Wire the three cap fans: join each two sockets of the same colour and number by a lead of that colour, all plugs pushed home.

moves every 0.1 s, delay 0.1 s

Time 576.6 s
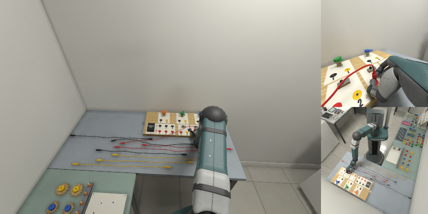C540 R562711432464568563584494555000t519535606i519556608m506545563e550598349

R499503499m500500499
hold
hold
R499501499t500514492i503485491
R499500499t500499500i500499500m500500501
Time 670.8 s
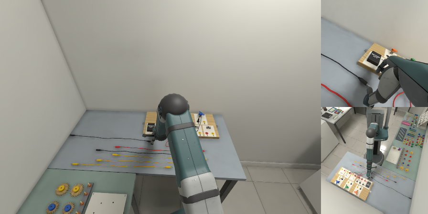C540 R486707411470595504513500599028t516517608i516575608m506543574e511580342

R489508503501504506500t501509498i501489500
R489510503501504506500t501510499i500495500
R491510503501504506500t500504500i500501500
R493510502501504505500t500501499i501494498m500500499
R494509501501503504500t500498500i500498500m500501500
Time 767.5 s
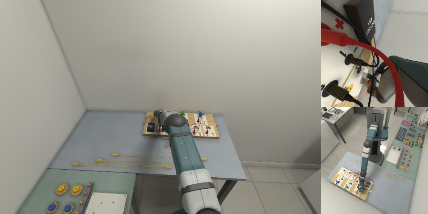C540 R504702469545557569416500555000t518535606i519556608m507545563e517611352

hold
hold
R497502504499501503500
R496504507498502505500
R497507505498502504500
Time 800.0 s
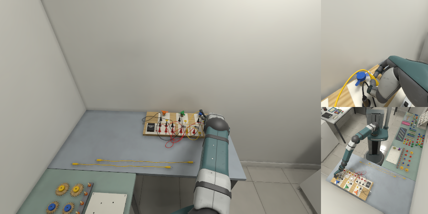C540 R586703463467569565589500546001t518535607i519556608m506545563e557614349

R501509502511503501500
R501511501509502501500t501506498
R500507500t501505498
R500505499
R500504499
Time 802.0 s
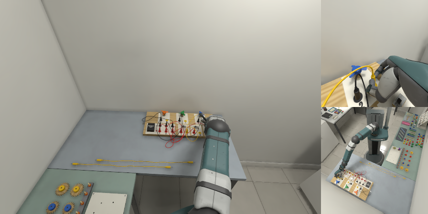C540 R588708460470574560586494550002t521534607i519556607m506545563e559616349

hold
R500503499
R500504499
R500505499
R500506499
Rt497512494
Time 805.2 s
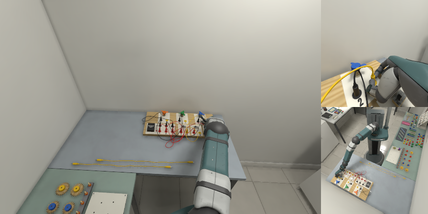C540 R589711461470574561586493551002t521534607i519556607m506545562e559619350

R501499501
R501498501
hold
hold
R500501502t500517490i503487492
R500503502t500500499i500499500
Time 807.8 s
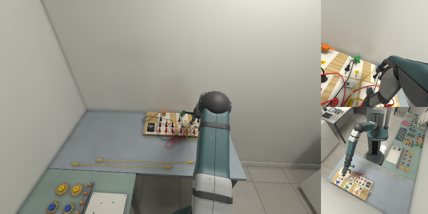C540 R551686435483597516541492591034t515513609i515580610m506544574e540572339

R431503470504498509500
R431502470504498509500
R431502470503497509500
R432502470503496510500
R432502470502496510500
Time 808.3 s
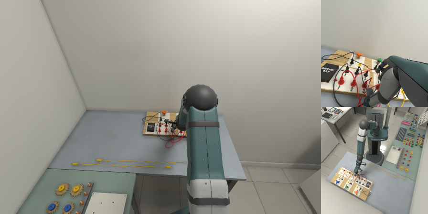C540 R516687419467592522539492592034t515513609i515580610m506544574e526566335

R431502470502495510500
R431503470501494510500
R431503470501494510500
R432503470501494510500
R433504470500493510500
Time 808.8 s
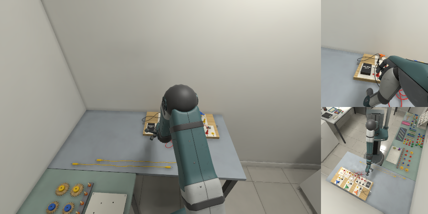C540 R481687404450584521531495595034t515513609i515580610m506544574e510566331

R434507471500492509500
R436510472499492508500
R440515474499491506500
R443518475499491504500
R446522477500490503500
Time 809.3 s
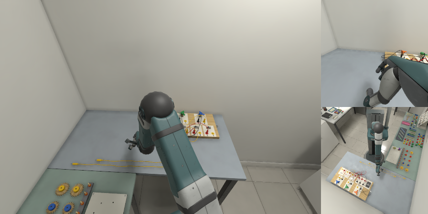C540 R449693389437577512517499598034t515513609i515580610m506544574e493572329

R449524478500490501500
R452526479500490500500
R455525480500491500500
R463521483500493501500
R473515487500495501500
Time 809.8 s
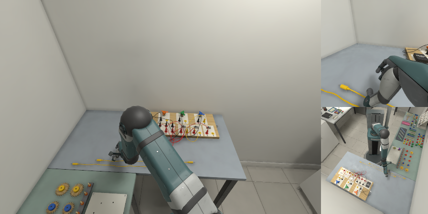C540 R424705378435576501500500600034t515513609i515580610m506544574e479585327

R485508493500497500500
hold
hold
hold
R494502500t502512497i502488497
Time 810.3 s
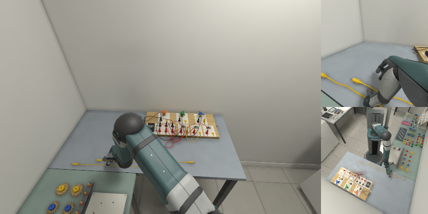C540 R419708376435576498497500600034t515513609i515580610m506544574e477587327

R488504500500499500500
R480507500500497500500t501511497
R474509500500497500500t501508499i501494499
R472511501500497500500t500504500i500497500
R474511501500497500500t500500499i501494498m500500499
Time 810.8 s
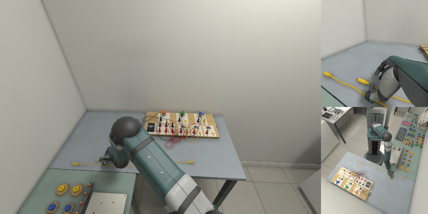C540 R410711376435575495493500600014t517527607i517567608m506544574e472594326

R482511500t500498500i500498500m500500501
R491510500500499500500t500501500
R497510500t500502500i500498500m500500501
R500509500t501512495i502488495m500500498
R500509500t500501500i500500501m499500500
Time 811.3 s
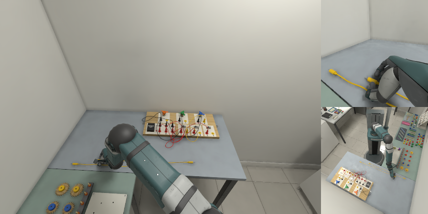C540 R403717376435576493490500600010t517529606i518564607m506543574e470600325

R500506500t500499501m500500501
R500504500i499507503m500500501
Rt499496502
hold
hold
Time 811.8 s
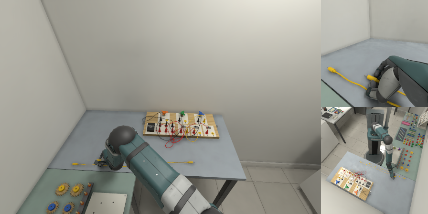C540 R403719376435575494490500600008t518530606i518563607m506543574e469601326

Rt499503501i500496501
hold
Rt499504500i500495500
Rt499504500i500495500
Ri500495500
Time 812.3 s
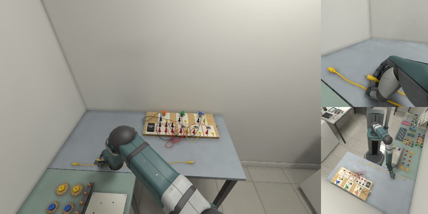C540 R403718376435575494490500600004t518533607i518560608m506543574e469601326

Rt499500500i500495500
Rt499500499i500498499
Rm500500498
Rt499502499i500498499m500500497
hold
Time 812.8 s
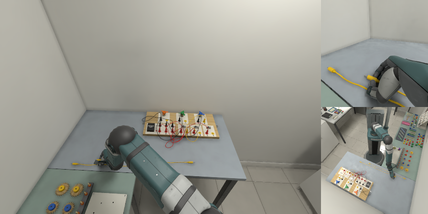C540 R403719376435575494490500600002t518533606i519557608m506543573e469601326

hold
R501502499501497496500
R501502499501494491500
R501501499502490486500
R500501500503488483500
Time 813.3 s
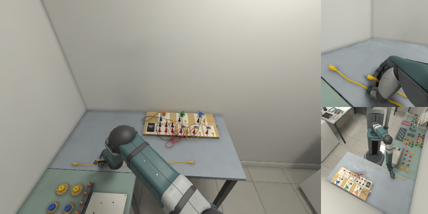C540 R403719376441581491485499599002t518534606i519557608m506543571e470599325

R500501500503488485500
R500501500502491489500
R501502499501495494500
hold
hold
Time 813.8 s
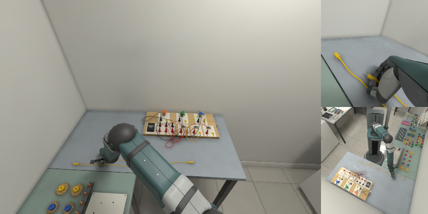C540 R404719376459591487470500595001t518534606i519557608m506543571e470597325

hold
Rt500504498i501496498m500500499
Rt500507497i501493497m500500497
R500502500t501511495i502490495
R500499500i502490495m500500497
R500489499i502490495m500500497
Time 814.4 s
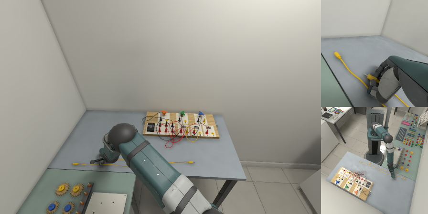C540 R404719376460591487470500595000t518535606i519556608m506543568e470597325

R503477500t501509496i502491495m500500497
R519469502503499498500t500505498i500494497m500500497
R538467504505499496500t500504498i500495497m500500497
R554471505507499495500t501505497m500501498
R562475505508499494500t501507497i501494497
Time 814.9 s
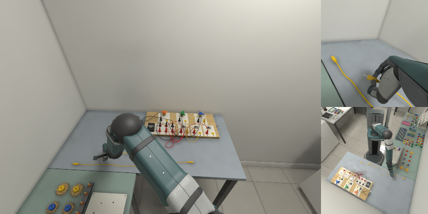C540 R418705377464593493469495595000t517534606i519556608m507544564e478581324

R566478506508499493500t501508496i501493496m500501499
R568479507508500492500t501509496i502492495
R569479507507501491500t501510495i502491494
R569480507507501491500i502490494
R571482508507502490500
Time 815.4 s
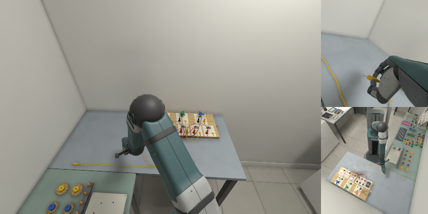C540 R452694381476597506467486594000t517535606i519556608m506545563e495566324

R572485508507502490500
R574489508507503489500
R575493509506504489500
R576496509506505488500
R578498509505505488500
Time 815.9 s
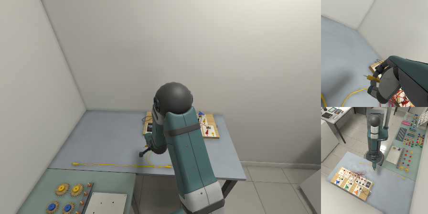C540 R490688385495598518470481593000t517535606i519556608m506545563e513558325

R578499509505506487500
R579499510504506487500
R579500509503506486500
R579500509502506486500
R579500509502506486500
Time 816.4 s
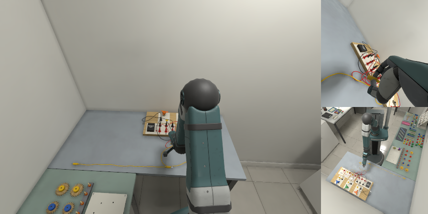C540 R529688390519595524475481595000t517535606i519556608m506545563e530557327

R579500509501506486500
R579500509500505486500
R579499509499505486500
R579499509499504486500
R580500509498504485500
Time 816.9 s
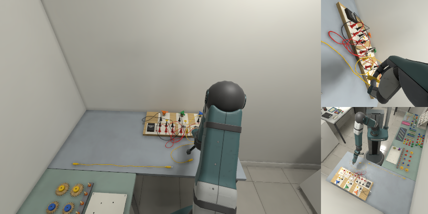C540 R569687395543588521479487597000t517535606i519556608m506545563e547560327

R579500509497503486500
R578500509497503486500
R576500513496501486500
R568502520496499487500
R540504537497496491500
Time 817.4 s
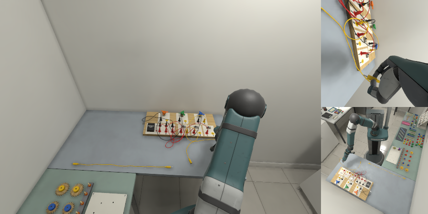C540 R607687401563576515479498598000t517535606i519556608m506545563e562568328

R509507552499493495500
R487509559500491497500
R479511556500492499500
R482518543500494500500
R487525529501496500500
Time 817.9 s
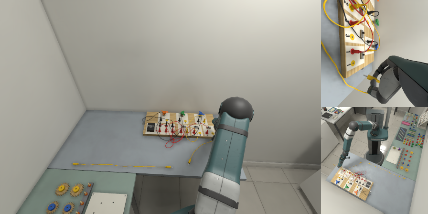C540 R604692427564573521468501595000t517535606i519556608m506545563e561582339

R492528515
R495525506
R498515501t501507496i502493496
Rt501504498i501495498
hold
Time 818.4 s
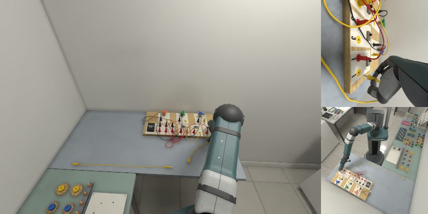C540 R603702431564573523466500594001t517535606i520556608m506545563e561591343

hold
hold
hold
R500504499501503504500
R500508498502506508500
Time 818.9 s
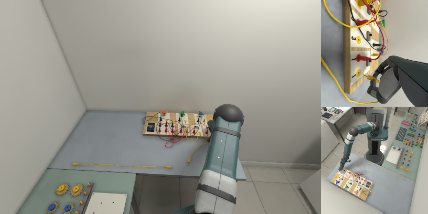C540 R602703431563574523468499595001t517535606i519556608m506545563e561591343

R501508499501505506500
R501506500
R499505500
R498505500
R498504500
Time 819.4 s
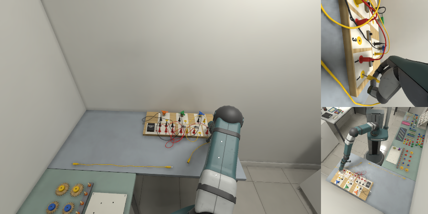C540 R602706430560577521472496596001t517535606i519556608m506545563e561594344

R499503499
R498502499
R497501499501499499500
R495500499502497497500
R493500498503496495500t500505498i501494496
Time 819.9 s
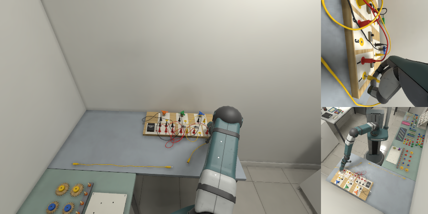C540 R601707430561576523470496595001t517535606i519556608m506545563e561594344

R492501497503496494500t500506497i501492495
R493501497502496495500t501508497
R496503499501498497500t502510496i502490495
R499504500t503511495i502489494
hold
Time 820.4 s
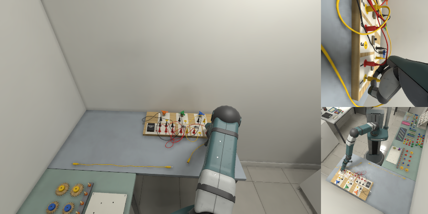C540 R599707430565571528465495594000t516535606i518556609m506545563e560595345

hold
Rt503512494
hold
Rt503514492i503486491
Rt504522486i505479484m500500501
Rt505527481i506475479
R499502499
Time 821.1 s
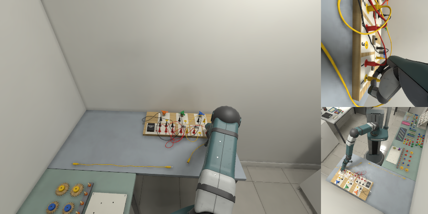C540 R599707430565571528465495594000t516535606i519556609m506545563e560595345

R499504499t505527480m500500499
R499507500t505527480i506474478
R500509500
R500511499
R500512499
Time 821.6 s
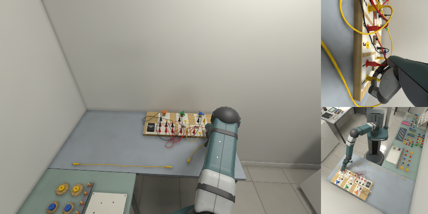C540 R599709430565571528465494594000t516536606i519556609m507545563e560596346

R500511500
R500510500
R500511500
hold
hold
R500504500
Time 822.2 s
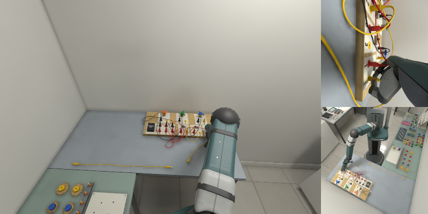C540 R599709430565570529466494594000t515536606i518556609m507545563e560597346

R500499501
R500498501
Rt506528480i507473477
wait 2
R500501501t506525484i506476480m500500501
R500503501t503509495i502493493m500499505
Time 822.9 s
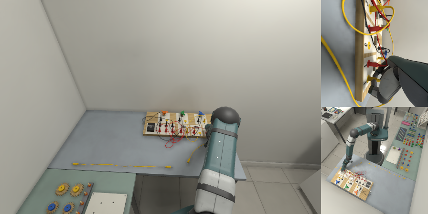C540 R598709429565571528465495594000t515536607i518556610m507545563e560596345

Rt500486502i498515500m500498508
R500502501t499479503i497524501m500499508
R500500500t499478504i496527502m500500506
R499497499t500486501i497521500m500500502
R494491497500499500500t500495500i498513499m500500503
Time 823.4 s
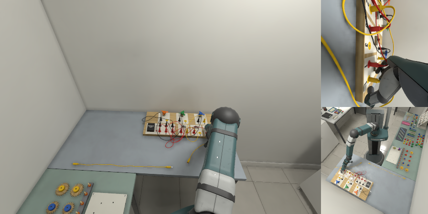C540 R598709429565571528465495594034t515514610i515583610m507543572e560596345

R487485494500499501500i500501500m500501503
R483477491500501505500i501494501m500501502
R484474490499505511500
R489474491499511518500
R494476492498516524500
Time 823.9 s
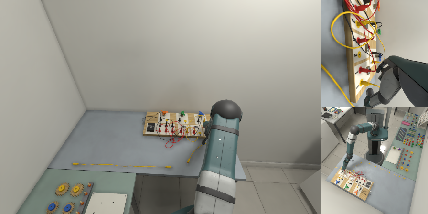C540 R591699425555580524473491596034t515513609i515581611m507544574e556583341

R497477493498520526500
R497478492497521526500
R495478489497522525500
R491479483497521523500
R481486468496515516500
